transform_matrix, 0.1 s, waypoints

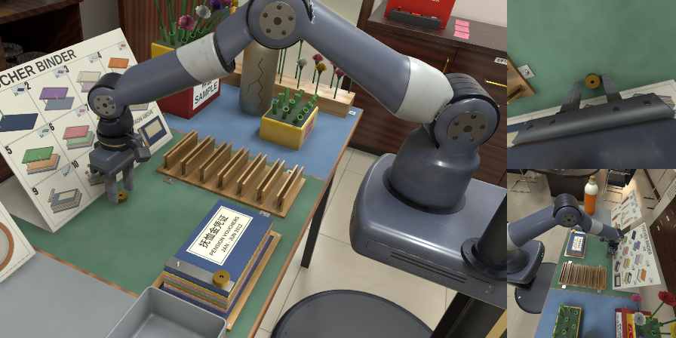R 643 214 25, -1 0 -100, 0 100 0, 41. Base. Camera 158 784 621, 26 -77 -58, -91 -40 11
matrix: -1.000 0.004 -0.007 0.643 0.004 1.000 -0.001 0.214 0.007 -0.001 -1.000 0.025; gripper: 0.041
base: 0.000 0.000 0.000

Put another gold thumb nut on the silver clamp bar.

matrix: -1.000 0.004 -0.004 0.643 0.004 1.000 0.001 0.215 0.004 0.001 -1.000 0.017
base: 0.000 0.000 0.001
